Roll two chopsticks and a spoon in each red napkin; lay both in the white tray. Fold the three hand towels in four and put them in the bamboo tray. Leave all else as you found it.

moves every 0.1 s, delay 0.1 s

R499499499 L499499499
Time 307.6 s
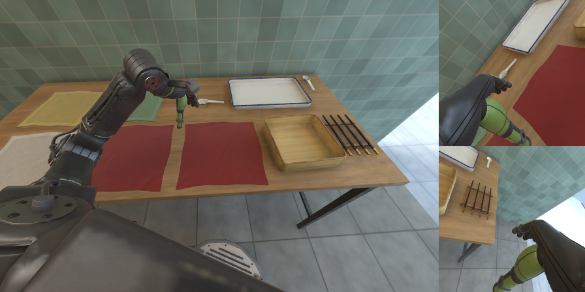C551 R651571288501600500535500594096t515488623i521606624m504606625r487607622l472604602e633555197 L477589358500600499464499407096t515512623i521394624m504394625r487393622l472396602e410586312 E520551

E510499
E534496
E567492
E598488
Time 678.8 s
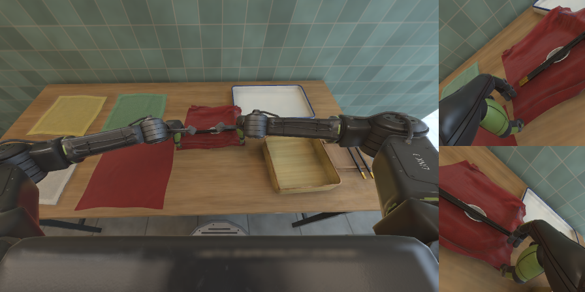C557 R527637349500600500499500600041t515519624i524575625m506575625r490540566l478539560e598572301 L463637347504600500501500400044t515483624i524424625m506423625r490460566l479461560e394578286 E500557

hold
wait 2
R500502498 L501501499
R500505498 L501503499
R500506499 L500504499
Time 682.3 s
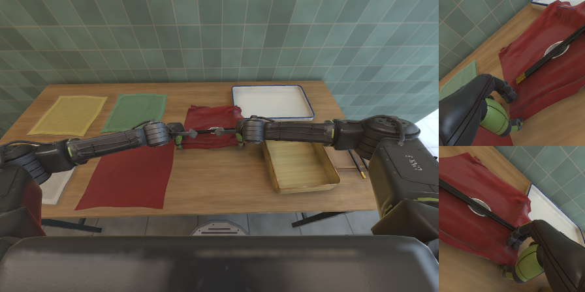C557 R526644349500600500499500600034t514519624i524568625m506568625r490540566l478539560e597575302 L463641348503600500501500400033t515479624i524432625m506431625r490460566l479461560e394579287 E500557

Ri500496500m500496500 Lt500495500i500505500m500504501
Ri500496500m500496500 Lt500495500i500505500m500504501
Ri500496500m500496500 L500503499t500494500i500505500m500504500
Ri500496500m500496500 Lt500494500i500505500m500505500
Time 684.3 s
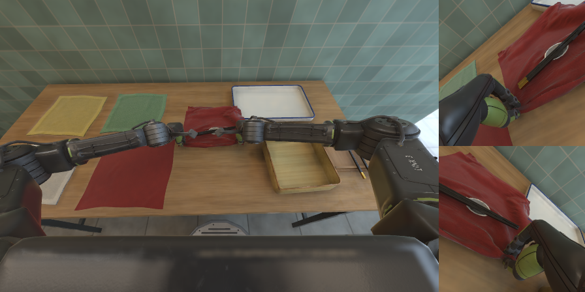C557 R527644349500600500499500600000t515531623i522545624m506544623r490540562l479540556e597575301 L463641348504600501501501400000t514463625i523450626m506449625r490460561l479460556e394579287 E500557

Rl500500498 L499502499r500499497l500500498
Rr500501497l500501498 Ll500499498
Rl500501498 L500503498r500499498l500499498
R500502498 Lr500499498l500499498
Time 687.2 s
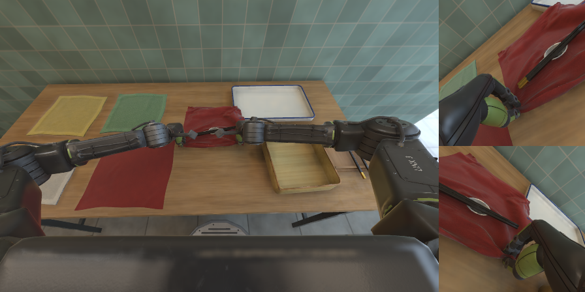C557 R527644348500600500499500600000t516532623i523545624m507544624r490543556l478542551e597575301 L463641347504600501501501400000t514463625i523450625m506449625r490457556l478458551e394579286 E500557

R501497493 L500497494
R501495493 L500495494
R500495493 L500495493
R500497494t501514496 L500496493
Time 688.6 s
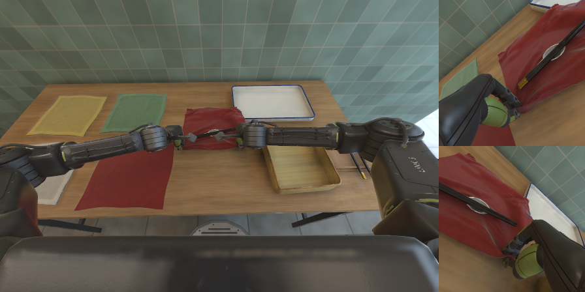C557 R527642343500600500499500600000t516532623i523545624m507545624r490543556l478542551e599575300 L463640343504600501501500400000t514463625i523450625m506449625r490457556l478458551e393579284 E500557

R501499493 L500499497
R501499494 L501499496
R500499494 L501499496499500500500
R500499494499500500500 L500499496
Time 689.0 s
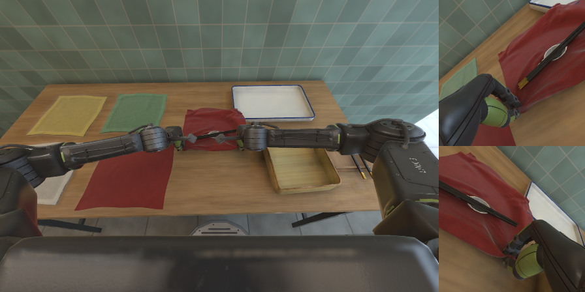C557 R527642341501600499499501600000t516532623i523545624m507545624r490543556l478542551e599575299 L464640341504600500501500400000t514463625i523450625m506449625r490457556l478458551e392579284 E500557

R501498494 L500499497
R501498494 L500499497
R501499493 L501499496499500500500
R501499493500500499500 L501499496
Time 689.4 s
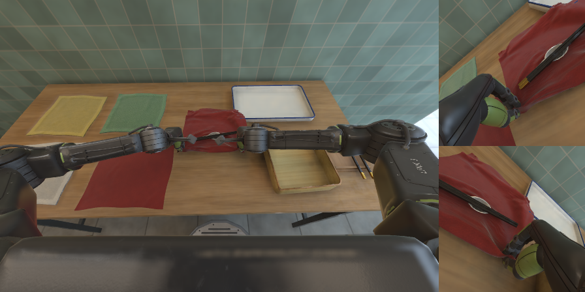C557 R527642338500600498499502600000t516532623i523545624m507545624r490543556l478542551e600575299 L464640340504600499501499400000t514463625i523450625m506449625r490457556l478458551e392579284 E500557

R501499494 L501499496
R501499494499500500500 L500499496
R501499493 L500499496
R501498493 L500499496499500500500
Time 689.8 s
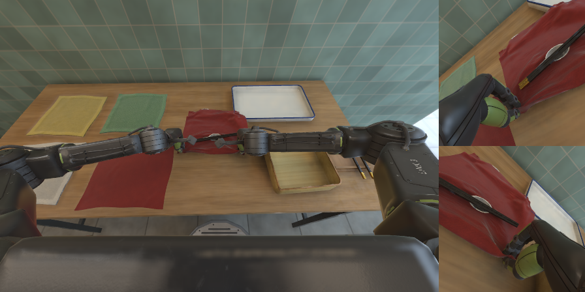C557 R527642336501600497499503600000t516532623i523545624m507545624r490543556l478542551e600576298 L464640339504600498501498400000t514463625i523450625m506449625r490457556l478458551e392579283 E500557

R501498494e500497501 L501499496
R501499494499499499500 L501498497
R500499494 L501499497
R500499493 L500499496499500500500
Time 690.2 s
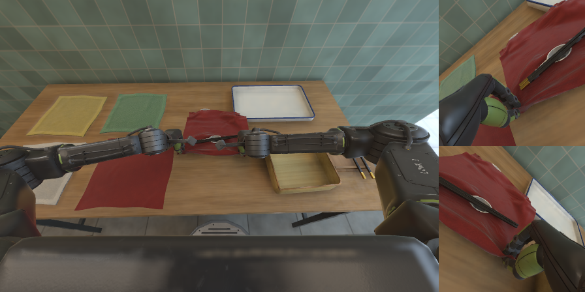C557 R528642333502600496499504600000t516532623i523545624m507545624r490543556l478542551e601575299 L464640338504600497501497400000t514463625i523450625m506449625r490457556l478458551e392579283 E500557

R501499493 L500499496
R501499494 L501499496
R501499494499500500500 L501499496
R501499493 L501499496499500500500
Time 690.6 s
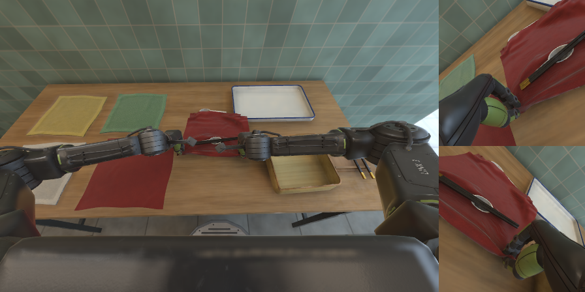C557 R528642331502600496498504600000t516532623i523545624m507545624r490543556l478542551e601575298 L464640336504600496501496400000t514463625i523450625m506449625r490457556l478458551e391579283 E500557

R501499493 L500499496
R501499494
L500499498
hold
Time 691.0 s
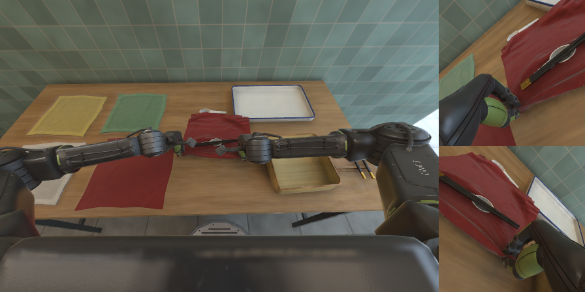C557 R528642328502600495498505600000t516532623i523545624m507545624r490543556l478542551e602576298 L464640335504600495501495400000t514463625i523450625m506449625r490457556l478458551e391579283 E500557

R500499499
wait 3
L501499499
R500499499
hold
R500499499
hold
hold
R500499497 L500499497
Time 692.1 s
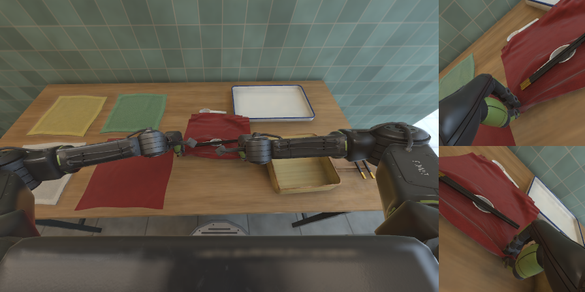C557 R528642328502600495498505600000t516532623i523545624m507545624r490543556l478542551e601576298 L464640335504600495501495400000t514463625i523450625m506449625r490457556l478458551e391579283 E500557

R501499494499500500500 L501499493499500500500
R501499492 L501499490
R502499491499501499500 L501498489499500500500
R502499491498501499500 L500499489498500500500
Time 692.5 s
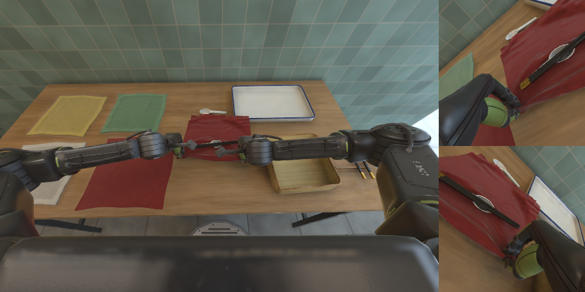C557 R528641325503600494499506600000t516532623i523545624m507545624r490543556l478542551e602576297 L464640331504600494501494400000t514463625i523450625m506449625r490457556l478458551e391579282 E500557

R501499491 L501499488
R501499490499500500500 L501499488499500500500
R502500489498500500500 L501499487498500500500
R502500489 L501499486e498497500
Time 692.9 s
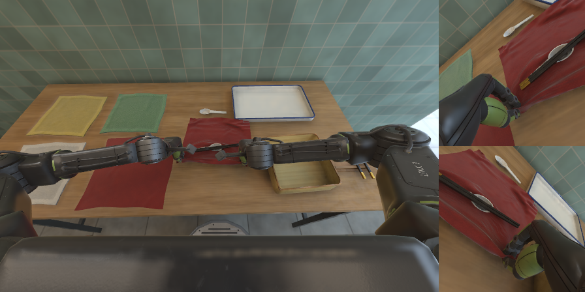C557 R528641322503600492499508600000t516532623i523545624m507545624r490543556l478542551e602577297 L464640327504600492501492400000t514463625i523450625m506449625r490457556l478458551e390580281 E500557

R502499489499500500500e500497501 L501499487498500500500
R502499489498500499500e500497501 L501498487
R501499490 L501498487499500500500
R501500489498500500500 L501499487498500500500
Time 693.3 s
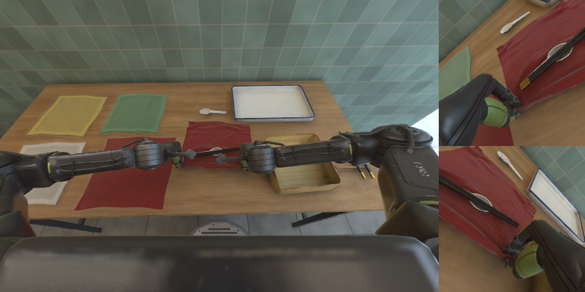C557 R529642317504599489499511599000t516532623i523545624m507545624r490543556l478542551e603576297 L465640321504599489501489401000t514463625i523450625m506449625r490457556l478458551e389579280 E500557

R501499489 L501500487
R502499490499500500500 L501499487498500501500
R502499490 L501499487
R501499490498500500500 L501499488499500500500
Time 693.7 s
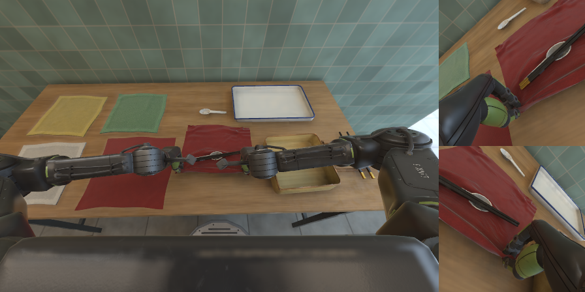C557 R529642313503599487499513599000t516532623i523545624m507545624r490543556l478542551e603577296 L465640316503599486501486401000t514463625i523450625m506449625r490457556l478458551e389579279 E500557

R501500490 L501499489499500500500
R501500491499500499500 L500499490499500500500
R501499492499500499500 L501499490498500500500
R501499494 L500499492
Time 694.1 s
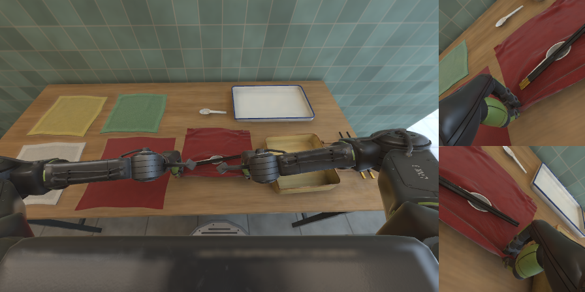C557 R530642309504599485499515599000t516532623i523545624m507545624r490543556l478542551e603578295 L465640312504599485501485401000t514463625i523450625m506449625r490457556l478458551e388580278 E500557

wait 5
L500499500
hold
hold
L500500499501500500500
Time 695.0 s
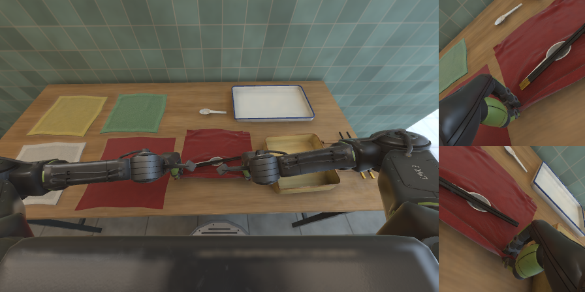C557 R530642308504599484499516599000t516532623i523545624m507545624r490543556l478542551e603579295 L465640310503599484501484401000t514463625i523450625m506449625r490457556l478458551e388580278 E500557

L501501498503500501500t502483494i498507497m500507496r500500501l500501501
L501501497504500501500t501493497i500499499m500499498r501503503l501502503
L501500497505500501500t501503499i501488501m500491500r501503506l501501505
L501499497505500501500t500507500i501487501m500489500r500501505l501502506
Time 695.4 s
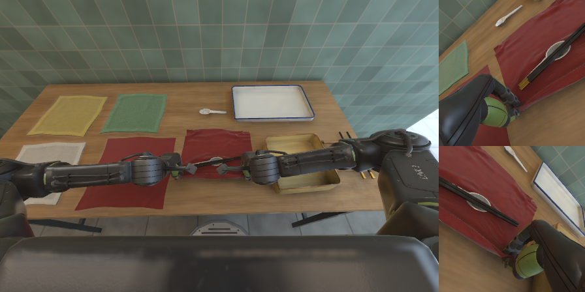C557 R530642308504599484499516599000t516532623i523545624m507545624r490543556l478542551e603579295 L465641310503599488501488401000t515462624i523448625m506447625r490459558l478460553e388582277 E500557

L501499498504500501500t500509501i500489500m500490501r500500504
L501499499502500502500t500505500i500497499m500496500l501501503
L501499499501500501500t500501500r500500502l500500502
L500499499r500500502
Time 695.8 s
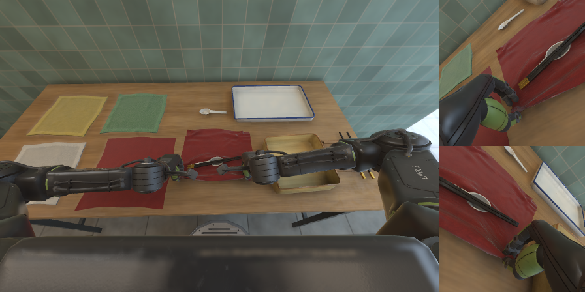C557 R530642308504599484499516599000t516532623i523545624m507545624r490543556l478542551e603579295 L465641310501600493501493400018t515469624i524436625m506436625r490460563l479461558e389583277 E500557

Lr500500502
Lr500500502
hold
hold
L505499499
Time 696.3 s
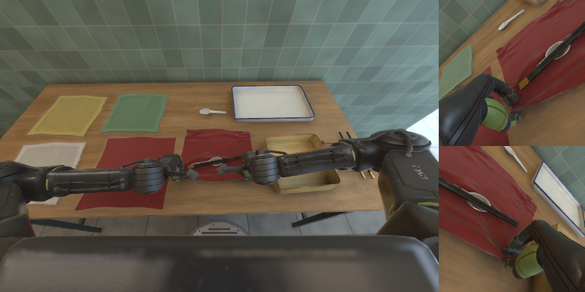C557 R530642308504599484499516599000t516532623i523545624m507545624r490543556l478542551e603579295 L465641310501600493501493400018t515469624i524437625m506437625r490460566l478461560e389583277 E500557

L509499499
L511499499
L511499500
L512499500
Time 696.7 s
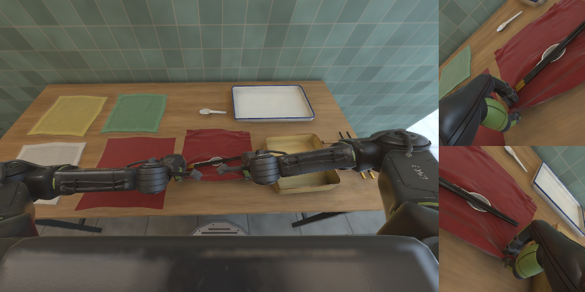C557 R530642308504599484499516599000t516532623i523545624m507545624r490543556l478542551e603579295 L468641310501600493501493400018t515469624i524437625m506437625r490460566l478461560e391585279 E500557

L513499499e512505512
L513500499500501501500
L512499499
L511499499500500500500
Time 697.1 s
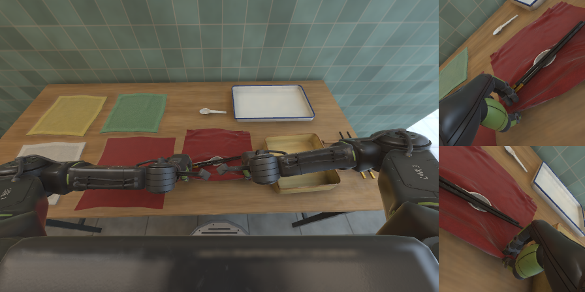C557 R530641308504599484499516599000t516532623i523545624m507545624r490543556l478542551e603578295 L473640310500600493501493400017t515469624i524437625m506437625r490460566l478461560e396587283 E500557

R500499499 L509499499
L505499500
L502499500
hold
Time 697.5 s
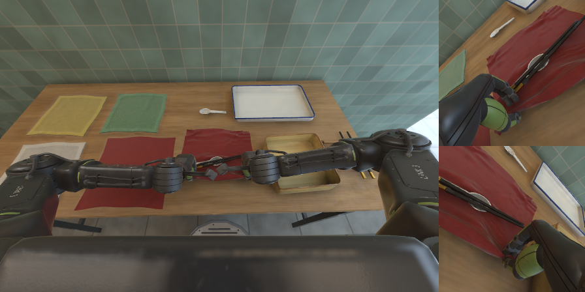C557 R530641308504599484499516599000t516532623i523545624m507545624r490543556l478542551e603578295 L477640310500600493501493400017t515469624i524437625m506437625r490460566l478461560e400589286 E500557

L500499499
hold
R500499499500498500500 L497498498
R500499499500496500500 L492497497501500499500
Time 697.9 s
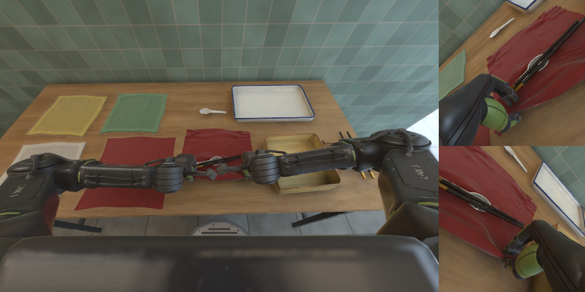C557 R530641308504599484499516599000t516532623i523545624m507545624r490543556l478542551e603578295 L477640310500600493501493400017t515469624i524437625m506437625r490460566l478461560e400589286 E500557

R500499499500494501500 L488497497502500498500
R500499499500493501500e505492499 L487496498502500498500
R500499499500492500500 L489496498502500498500
R500499500500491500500 L491497499
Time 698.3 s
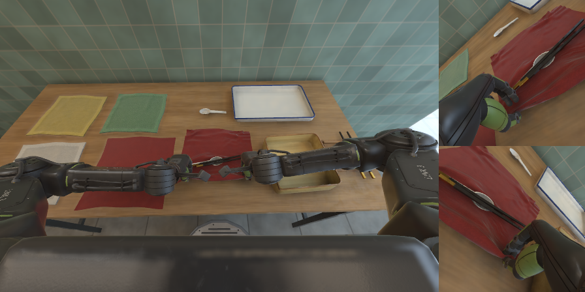C557 R530641308505599485490516598000t516532623i523545624m507545624r490543556l478542551e605576295 L472639309502600496501496400017t515469624i524437625m506437625r490460566l478461560e393586281 E500557

R500500500500491500500 L494499500
R501499499500492500500 L497499502
R501499499500492500500 L499499505
R500499499500491500500 L499499508
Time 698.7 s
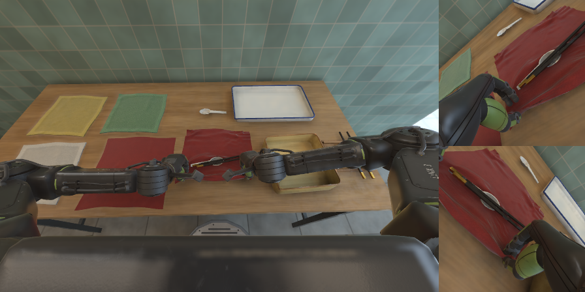C557 R530641308507599486477516596000t516532623i523545624m507545624r490543556l478542551e608574294 L470639310503600496501496400017t515469624i524437625m506437625r490460566l478461560e392585279 E500557

R500499499500492500500 L499499510
R500499499500493500500 L499498510
R500499499500495500500 L500498507
hold
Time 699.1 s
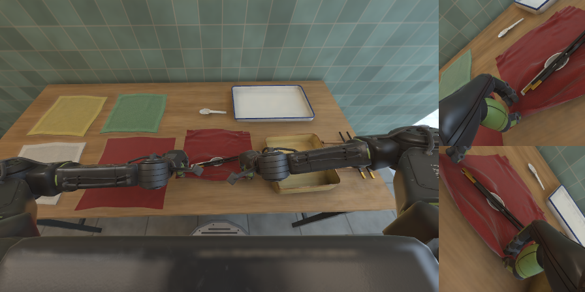C557 R530641308508599486467516593000t516532623i523545624m507545624r490543556l478542551e609573293 L470639314503600496501496400017t515469624i524437625m506437625r490460566l478461560e392584280 E500557

hold
L500500499
hold
L500499499
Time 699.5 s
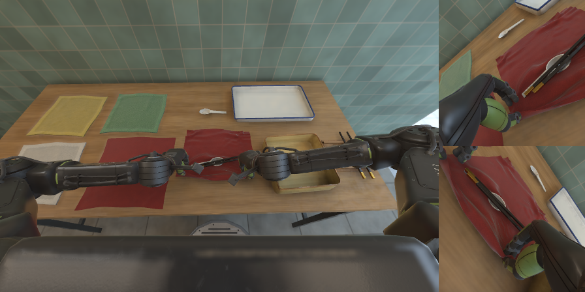C557 R530641308508599487465516592000t516532623i523545624m507545624r490543556l478542551e609573293 L470639315503600496501496400017t515469624i524437625m506437625r490460566l478461560e392584280 E500557

L502498497
L504496496501499500500
L506496495
L507497496
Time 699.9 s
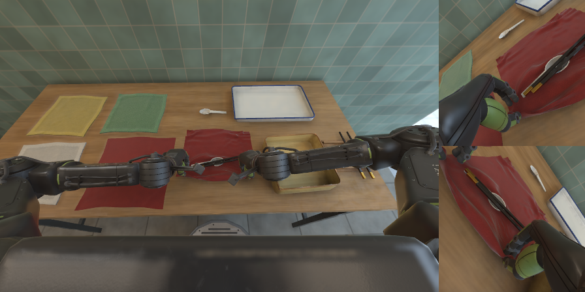C557 R530641308508599486465516592000t516532623i523545624m507545624r490543556l478542551e609573293 L471638314503600497502497400017t515469624i524437625m506437625r490460566l478461560e392584281 E500557

L507497497
L507498498500500499500
L508498499e506501507
L508498500
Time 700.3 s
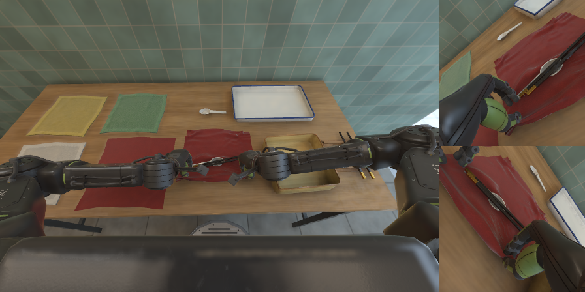C557 R530641308508599486465516592000t516532623i523545624m507545624r490543556l478542551e609573293 L474638313504600497502497400017t515469624i524437625m506437625r490460566l478461560e395586282 E500557

L508498501
L508499501
L507499502
L505499502
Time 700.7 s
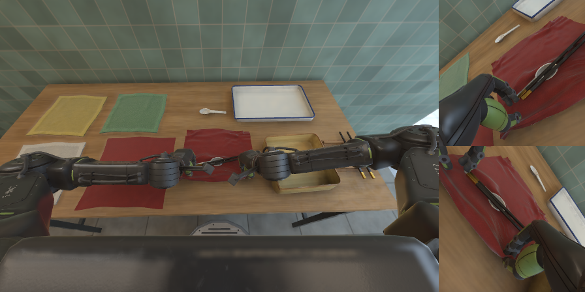C557 R530641308508599486465516592000t516532623i523545624m507545624r490543556l478542551e609573293 L477637314504600497501497400017t515469624i524437625m506437625r490460566l478461560e398587285 E500557

L503499501
hold
hold
Lt500502500i500499500m500499500
L499499500500497500500t500510500i500491500m500491500
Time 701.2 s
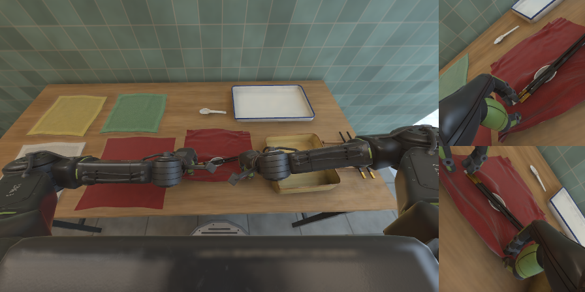C557 R530641308508599486465516592000t516532623i523545624m507545624r490543556l478542551e609573293 L478637315504600497502497400017t515469624i524437625m506437625r490460566l478461560e399588286 E500557

L498499502500494499500t500509500
L499499503500494499500
L500499502500494500500
L501499502500493500500
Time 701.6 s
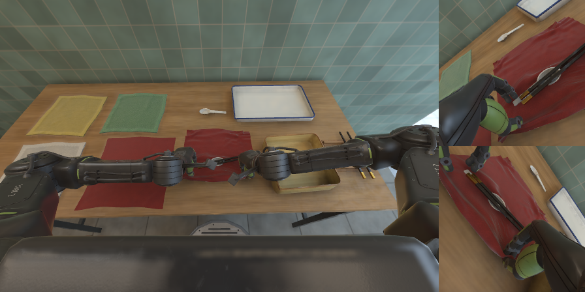C557 R530641308508599486465516592000t516532623i523545624m507545624r490543556l478542551e609573293 L478637316505600497508497400035t515478624i524429625m506428625r490460566l478461560e400588286 E500557

L501500502500493500500
L501500500500494500500
L502499499500495500500
hold
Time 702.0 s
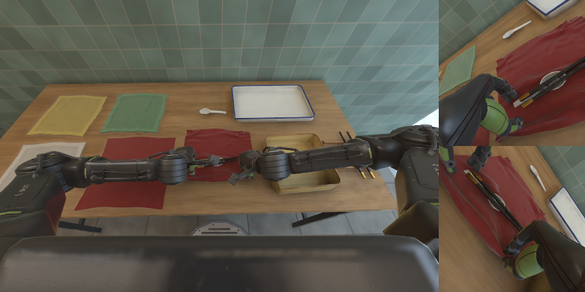C557 R530641308508599486465516592000t516532623i523545624m507545624r490543556l478542551e609573293 L478637316506600498518497402036t515478624i524428625m506428625r490460566l478461560e403591287 E500557

hold
hold
hold
L503499500
L507499501
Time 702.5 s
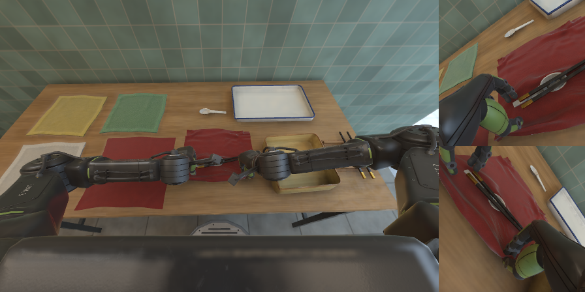C557 R530641308508599486465516592000t516532623i523545624m507545624r490543556l478542551e609573293 L479637316506600498520497402036t515478624i524428625m506428625r490460566l478461560e404591288 E500557

L509500501e509500507
L509500501
L510500501
L510500501
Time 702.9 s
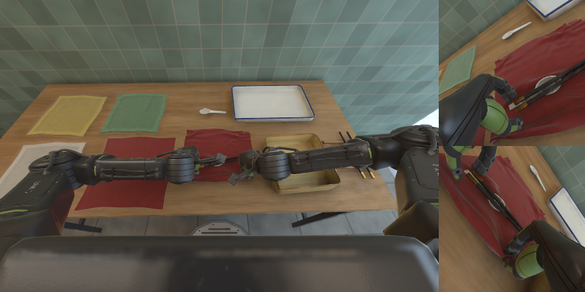C557 R530641308508599486465516592000t516532623i523545624m507545624r490543556l478542551e609573293 L482637317505600498520497402036t515478624i524428625m506428625r490460566l478461560e407592290 E500557

L509500501
L507499501
L505499500
hold
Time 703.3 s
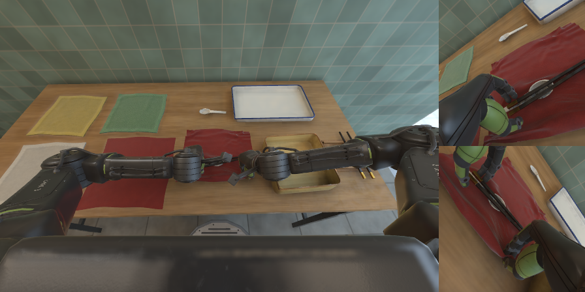C557 R530641308508599486465516592000t516532623i523545624m507545624r490543556l478542551e609573293 L486638318505600498520497402036t515478624i524428625m506428625r490460566l478461560e412593292 E500557

hold
hold
hold
hold
L499499499
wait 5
L499501499499500499500t500497500i500502500m500502500
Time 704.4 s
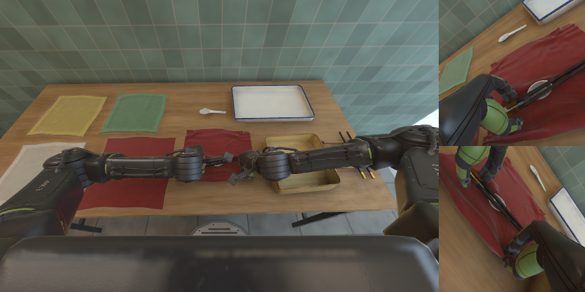C557 R530641308508599486465516592000t516532623i523545624m507545624r490543556l478542551e609573293 L486638318505600498520497402036t515478624i524428625m506428625r490460566l478461560e412593292 E500557

Lt500494500i500504500m500505500
L500500500i500504500
Lt500495500i500504500m500505500
L500499500t500496500i500504500m500505500
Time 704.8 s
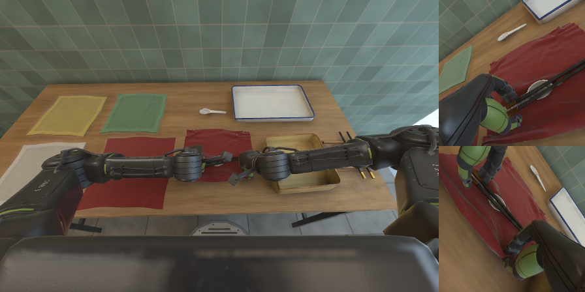C557 R530641308508599486465516592000t516532623i523545624m507545624r490543556l478542551e609573293 L486638318506600497520496402026t515473624i524432625m506432625r490460566l478461560e411593291 E500557

L500499501t500496500i500504500m500505500
Lt500496500i500504500m500505500
L500499500t500496500i500504500m500505500
Lt500496500i500504500m500505500
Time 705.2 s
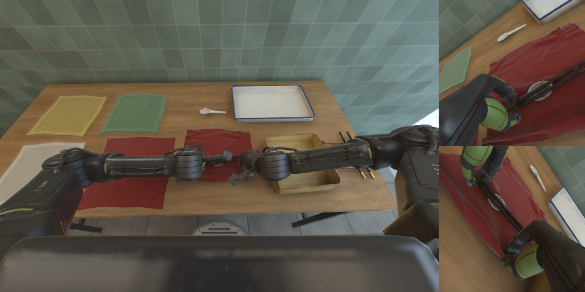C557 R530641308508599486465516592000t516532623i523545624m507545624r490543556l478542551e609573293 L486638319506600497520496402015t515468624i524437625m506439625r490460566l478461560e411593292 E500557

Lt500498500i500505500m500505500
Li499500500m500501500
Lt501494498i499501499m500501499r500500499l501500499
Lt501489497i499503499m500503498r500500497l501500497
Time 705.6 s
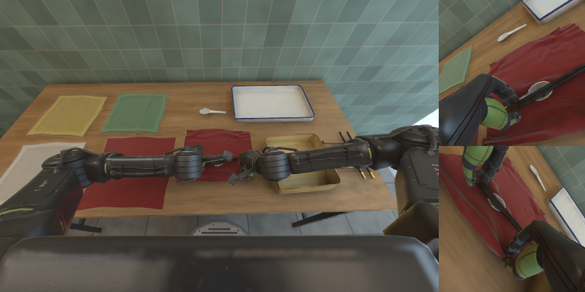C557 R530641308508599486465516592000t516532623i523545624m507545624r490543556l478542551e609573293 L486638319506600497520496402012t515468625i524439626m506442626r490460566l478461559e411593292 E500557

Lt501488496i499505498m500505497
Lt501492497i499505499m500504498r500500497l501500497
Lr500500497
Lt500499500m500501500l500500498
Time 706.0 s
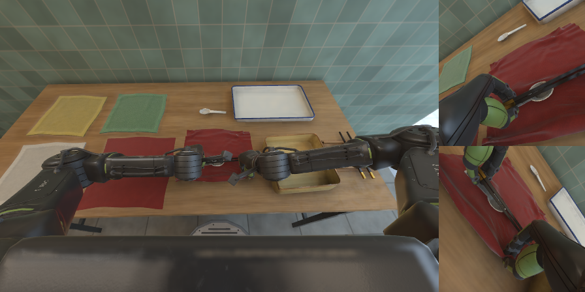C557 R530641308508599486465516592000t516532623i523545624m507545624r490543556l478542551e609573293 L486638319506600497520496402000t516457621i523443624m506446623r491460562l479461556e411593292 E500557

Lt499503502i501500500m500499501r500500497l500500498
Lt499504502i501499500l500499498
Lt500502501r499499498
hold
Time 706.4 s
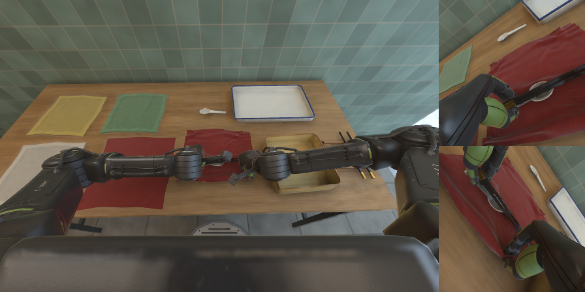C557 R530641308508599486465516592000t516532623i523545624m507545624r490543556l478542551e609573293 L486638319506600497520496402000t515460623i524443624m506446624r491460559l479460553e411593292 E500557

Lt500503501i500498501m500499501r500499502l500500502
L498499500t500499501i500502501m500502501r500501507l500501506
L496499500501502500500m500503501l500501506
L494499500501504501500t500497500i500505500m500504500
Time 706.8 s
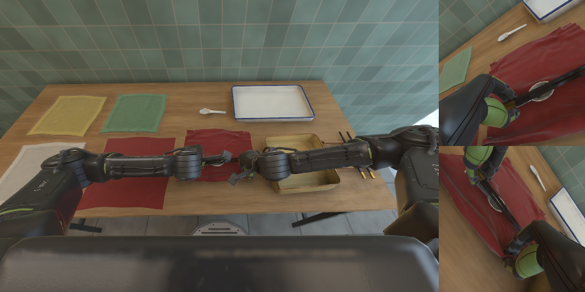C557 R529641308508599486465516592000t516532623i523545624m507545624r490543556l478542551e609573293 L486638319506600497520496402002t515461624i524443626m506446625r490460564l479461557e411593291 E500557

L493499500500505501500t500498499i500501499m500500499
L492499500500506500500t500493498i499503499m500501499r500499499l500500499
L492499500500506500500t501489496i499504498m499503498r500500497l501500497
L492499501500505501500i499505498m499504498r500500497
